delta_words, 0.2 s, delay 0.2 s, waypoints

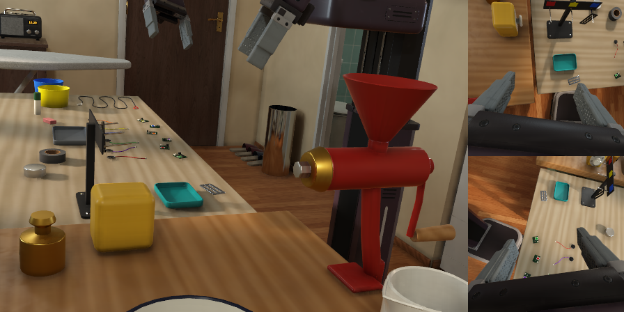R -148 95 1322, 27 73 -63, -75 -25 -61, 94. L 38 75 870, -43 90 1, -13 -7 99, 94. Camera 1154, 3 28 96, 100 -9 0

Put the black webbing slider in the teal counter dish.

L down 20
